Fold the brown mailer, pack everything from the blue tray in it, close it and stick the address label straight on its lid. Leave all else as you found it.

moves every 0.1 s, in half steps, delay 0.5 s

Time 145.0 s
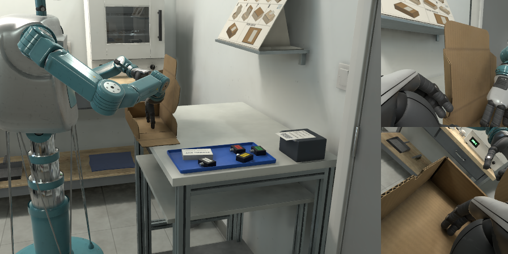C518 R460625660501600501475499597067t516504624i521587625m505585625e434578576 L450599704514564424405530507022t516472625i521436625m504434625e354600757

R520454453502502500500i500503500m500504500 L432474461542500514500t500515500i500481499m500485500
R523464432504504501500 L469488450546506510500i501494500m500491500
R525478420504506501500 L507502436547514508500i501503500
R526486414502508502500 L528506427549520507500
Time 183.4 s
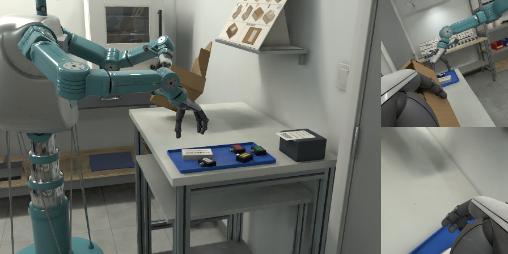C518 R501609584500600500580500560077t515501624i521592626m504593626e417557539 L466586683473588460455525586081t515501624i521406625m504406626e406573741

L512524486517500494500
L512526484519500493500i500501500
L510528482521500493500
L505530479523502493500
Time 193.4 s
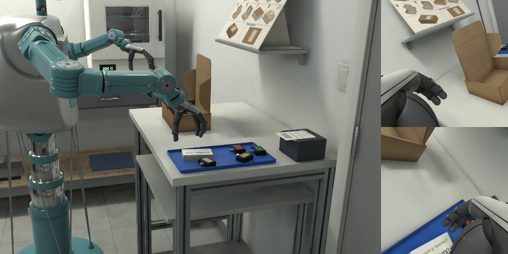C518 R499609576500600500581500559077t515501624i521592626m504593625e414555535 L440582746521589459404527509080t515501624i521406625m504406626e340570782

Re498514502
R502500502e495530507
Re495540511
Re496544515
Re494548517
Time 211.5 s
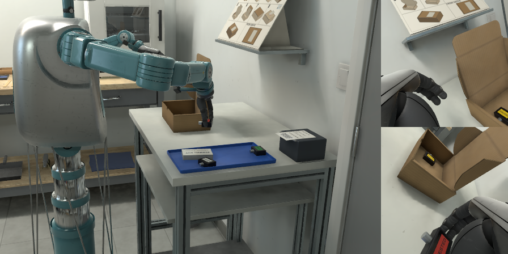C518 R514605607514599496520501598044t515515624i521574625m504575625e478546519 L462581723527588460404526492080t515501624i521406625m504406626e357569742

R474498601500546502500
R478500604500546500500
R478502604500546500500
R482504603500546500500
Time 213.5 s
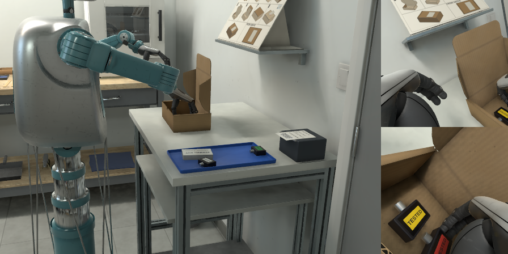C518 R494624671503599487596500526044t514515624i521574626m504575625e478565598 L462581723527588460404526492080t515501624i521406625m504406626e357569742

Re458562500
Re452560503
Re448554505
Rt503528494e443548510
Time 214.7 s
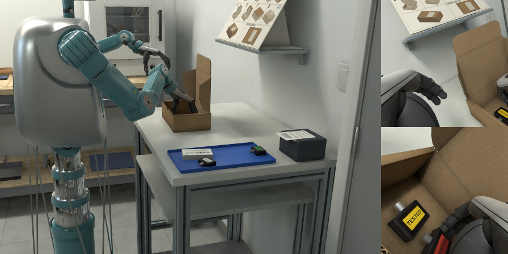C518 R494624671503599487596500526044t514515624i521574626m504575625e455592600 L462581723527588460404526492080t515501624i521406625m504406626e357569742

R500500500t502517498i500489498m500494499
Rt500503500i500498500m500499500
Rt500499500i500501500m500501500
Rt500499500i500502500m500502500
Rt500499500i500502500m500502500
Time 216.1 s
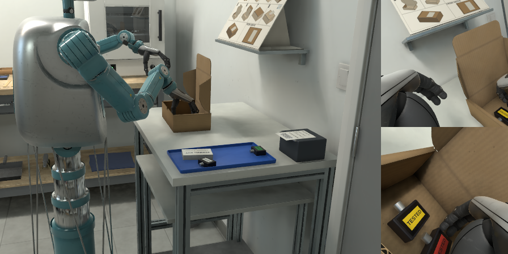C518 R494624671504599487596500526066t514506625i521586626m504586626e450594602 L462581723527588460404526492080t515501624i521406625m504406626e357569742

R500492500
R500472500e518488501
R500444500e537474503
R500414500e553456507
R494406487504500501500e561456491
R475428451513496506500e561486447
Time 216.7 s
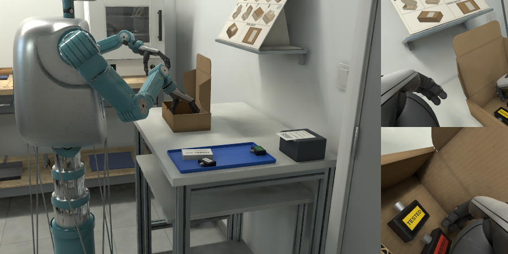C518 R494624671504599487596500526075t515501625i521591626m504592626e450594602 L462581723527588460404526492080t515501624i521406625m504406626e357569742

R464456416517490508500e550514410
R472474399515488508500e548516392
R490484396511488507500e550500384
R507494394505488503500e542496381
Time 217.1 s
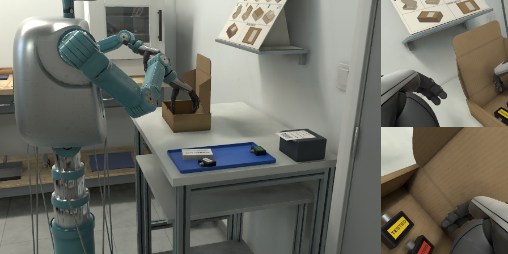C518 R494609671504599487596499526075t515501625i521591626m504592626e457589602 L462581723527588460404526492080t515501624i521406625m504406626e357569742

R519498392500488502500e522500384
R523498390498488502500e508500384
R523500390498488502500
R525504391498488500500
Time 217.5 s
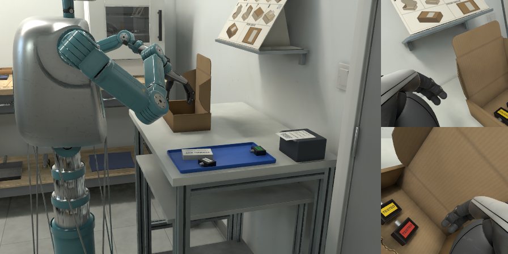C518 R488600654501600499594499533075t515501625i521591626m504592626e468589586 L462581723527588460404526492080t515501624i521406625m504406626e357569742

R530508395498488500500
R532512397500488500500
R534516394500490500500
R534516394500490500500
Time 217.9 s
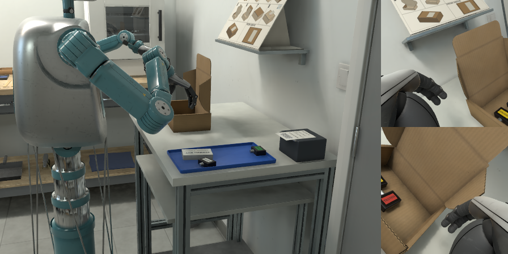C518 R491600631500600501591499542075t515501625i521591626m504592626e473588561 L462581723527588460404526492080t515501624i521406625m504406626e357569742

R534516396500490502500
R534516396500490502500
R532516397498490500500e450394402
R532516395500490500500
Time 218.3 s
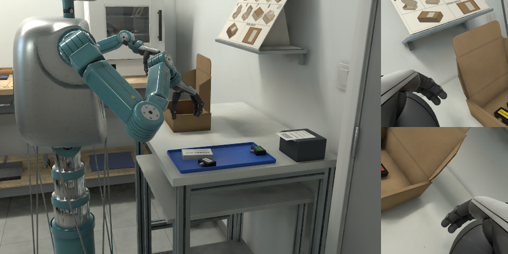C518 R497602608501600500587499550075t515501625i521591626m504592626e468585533 L462581723527588460404526492080t515501624i521406625m504406626e357569742

R534514394500490500500
R534514398500490500500
R532512409500490500500
R526508426500492498500
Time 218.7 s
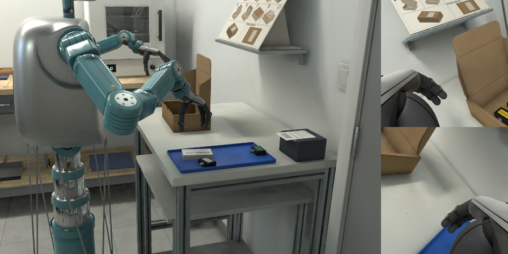C518 R504605586500600500583500556075t515501625i521591626m504592626e457571508 L462581723527588460404526492080t515501624i521406625m504406626e357569742

R519504447
R509502475
hold
R500500500
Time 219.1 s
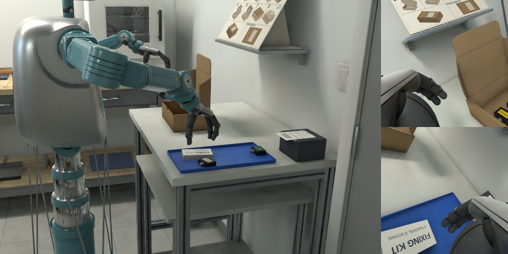C518 R511609561499600500577501563075t515501625i521591626m504592626e450532495 L462581723527588460404526492080t515501624i521406625m504406626e357569742

hold
hold
R500526500t500503500i500497500m500496500
R500552500t500504500m500495500
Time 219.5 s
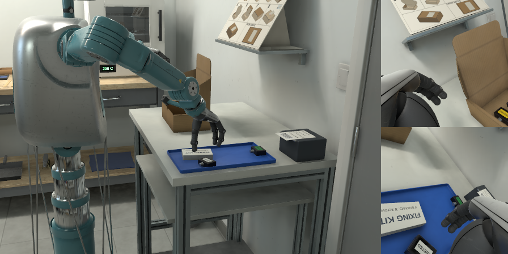C518 R514610554500600500576500564075t515501625i521591626m504592626e450524496 L462581723527588460404526492080t515501624i521406625m504406626e357569742

R500558500i500497500
R500550500t500504500i500497500m500495500
R498538500i500497500m500495500
R500526500t500503500i500497500m500495500
Rt500503500i500497500m500495500
Rt500504500i500496500m500495500
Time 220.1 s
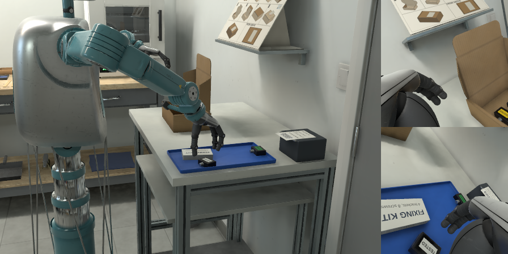C518 R513615554500600500576500564071t515503625i521589626m504589626e450530496 L462581723527588460404526492080t515501624i521406625m504406626e357569742

R500500500m500494500
Rt500504500i500496500m500494500
Rt500504500i500496500m500494500
Rt500504500i500495500m500494500
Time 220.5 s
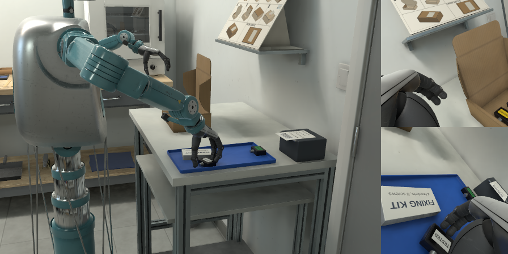C518 R513623554500600500576500564062t516507625i521586626m504583626e449541495 L462581723527588460404526492080t515501624i521406625m504406626e357569742

Rt500504500i500495500m500494500
Rt499499500i500495500m500499500
Ri500494500m500500499
Ri500494500
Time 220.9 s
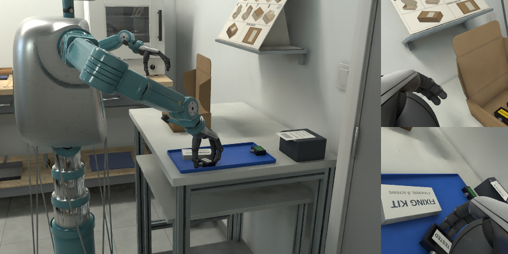C518 R514624554500600500576500564053t516511625i521582626m505577626e449542495 L462581723527588460404526492080t515501624i521406625m504406626e357569742

Ri500493499
Rt501508499i500496499m500497499
Rt501519498i499491498m500494499
Rt502529495i499486496m500491498
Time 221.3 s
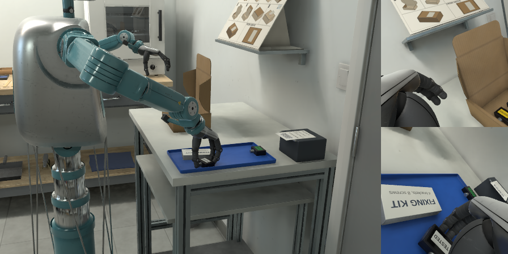C518 R514624554500600500576500564047t516512625i521576626m504573626e449542495 L462581723527588460404526492080t515501624i521406625m504406626e357569742

Rt502528494i499483495m500491497
Rt502529494i499481495m500489497
hold
hold
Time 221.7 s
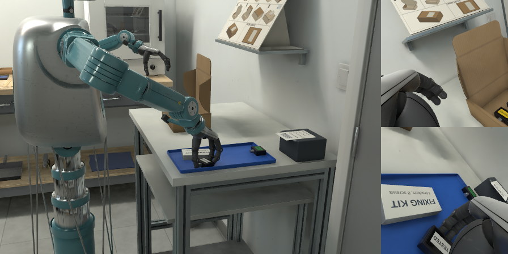C518 R514624554500600500576500564047t515510625i521571626m504573625e449542495 L462581723527588460404526492080t515501624i521406625m504406626e357569742

Ri500482495
hold
hold
hold
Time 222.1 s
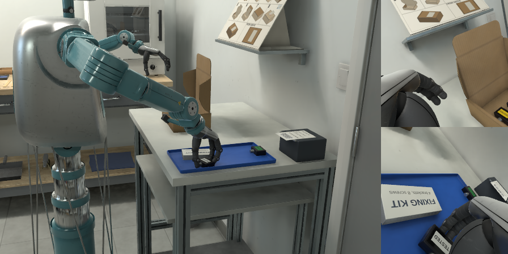C518 R514624554500600500576500564043t515514624i521572625m504572625e449542495 L462581723527588460404526492080t515501624i521406625m504406626e357569742

R500478500
R498454502
R495440519
R487440540500504500500
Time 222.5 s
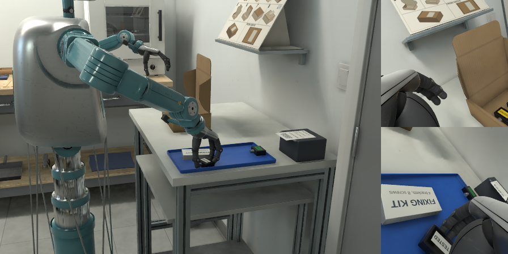C518 R514624554500600500576500564043t515513625i521571625m504571625e449542495 L462581723527588460404526492080t515501624i521406625m504406626e357569742

R477456568500506502500
R472474589500508502500
R471482595502510500500
R471480597502512498500
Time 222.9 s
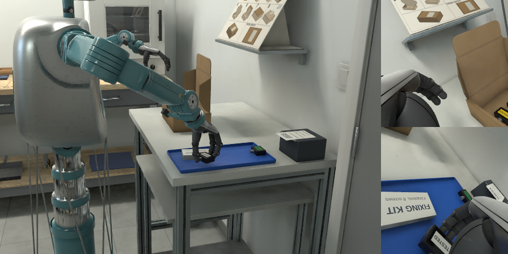C518 R513618555500600500576500564043t515513625i521571625m504571625e450536495 L462581723527588460404526492080t515501624i521406625m504406626e357569742

R469480599500510500500
R468482601498510500500
R468482601498510500500
R467482599500510500500
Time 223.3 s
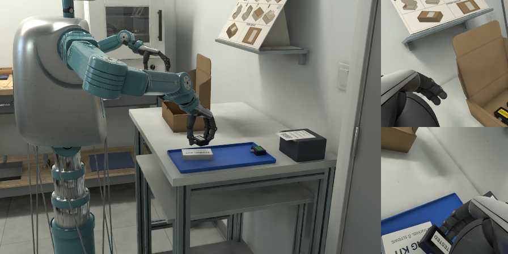C518 R508609570499600500580500561043t515513625i521571625m504571625e450545495 L462581723527588460404526492080t515501624i521406625m504406626e357569742

R469482597500508500500
R469482597500508500500
R469482599500510500500
R469484599500510500500
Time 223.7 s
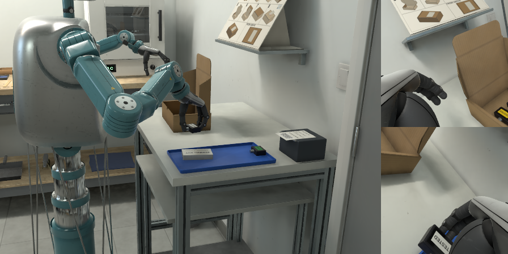C518 R502605592500600500584500554043t515513625i521571625m504571625e456574509 L462581723527588461404526492080t515501624i521406625m504406626e357569742

R472490601500512500500
R476498602500514500500
R480502604500514500500
R484504601500514500500e510482602
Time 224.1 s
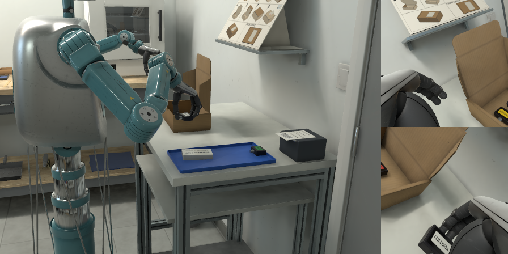C518 R495601616500600500588500547043t515513625i521571625m504571625e469588540 L462581723527588461404526492080t515501624i521406625m504406626e357569742

R499512593502514500500e523462578
R520522582502514500500e528450555
R539540563502512500500e519460534
R545558544502508500500e505486520
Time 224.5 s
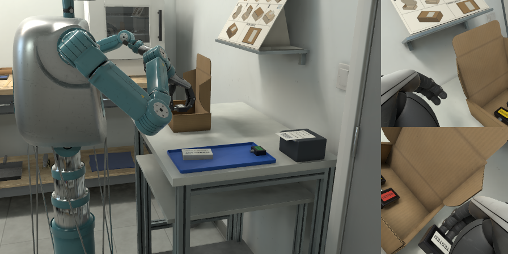C518 R491600635500600500592500539043t515513625i521571625m504571625e472590560 L462581723527588461404526492080t515501624i521406625m504406626e357569742

R529582522e488518500
R511594507e480532487
R502574498502500500500
R499544496
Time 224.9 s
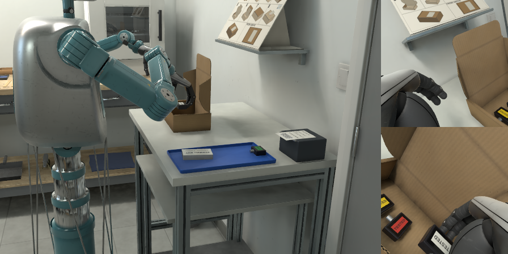C518 R494605656500600499596500528043t515513625i521571625m504571625e476581580 L462581723527588461404526492080t515501624i521406625m504406626e357569742

R500520498
hold
hold
hold
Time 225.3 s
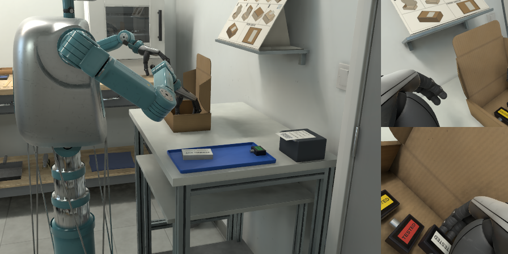C518 R497620659500600499596500527043t515513625i521571625m504571625e474584580 L462581723527588460404526492080t515501624i521406625m504406626e357569742

Rt501515498i500491498m500494498
Rt500501500i500499500m500499500
Rt500499500i500501500m500501500
Rt500499500i500502500m500502500
Rt500499500i500502500m500503500
